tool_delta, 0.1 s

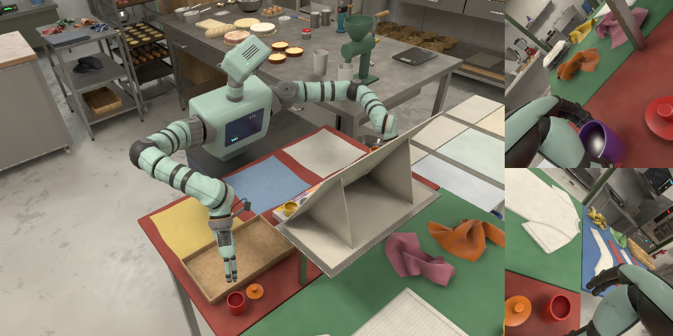R -116 839 631, 0 100 0, 11 0 -99, 66, tips 13 1 105, 18 79 105, 4 79 105. L 483 946 1095, 0 100 0, -59 0 81, 43, tips 13 -10 104, 20 -65 105, 6 -66 105. Base. Camera 1828, -4 62 78, 100 7 0

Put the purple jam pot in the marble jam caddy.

R500500500500500500501t500500500i500500500m500499500 L500500488500500500485t501481497i499509498m500510498 B500500500
